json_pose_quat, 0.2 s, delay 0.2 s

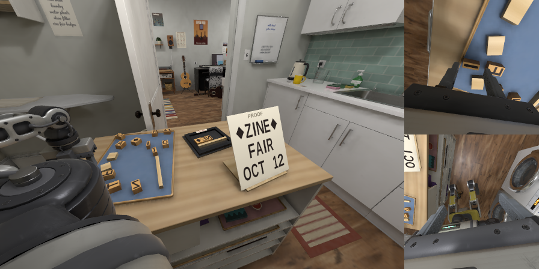R 300 -163 430, 0 0 -100, 0 -100 0, 110. L 51 587 56, 0 0 -100, 91 -41 0, 52. Base. Head 45 32. Camera 103 63 416, 60 60 -52, 71 -71 0
{"right": {"position": [0.300, -0.163, 0.430], "rotation": [0.000, -1.000, 0.000, 0.000], "gripper": 0.110}, "left": {"position": [0.051, 0.587, 0.056], "rotation": [0.000, 0.838, 0.545, 0.001], "gripper": 0.052}, "base": [0.000, 0.000, 0.000], "head": [0.785, 0.552]}

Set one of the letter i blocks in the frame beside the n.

{"left": {"position": [0.050, 0.589, 0.038], "rotation": [0.000, 0.836, 0.549, 0.001]}, "head": [0.784, 0.552]}
